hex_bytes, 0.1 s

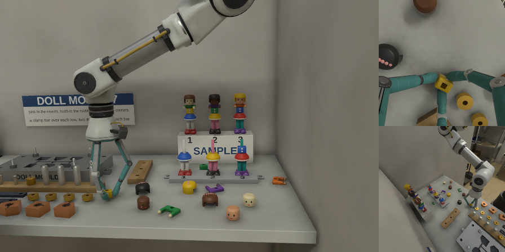R -222 325 768, 0 100 -1, -94 -1 -33, 18, tips 0 -14 199, 14 8 200, -14 8 199. Base. Camera 344, -1 20 98, 100 3 0

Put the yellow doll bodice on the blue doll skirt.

7B272D74C8098088E7FB6800800800800800800800800800800800800
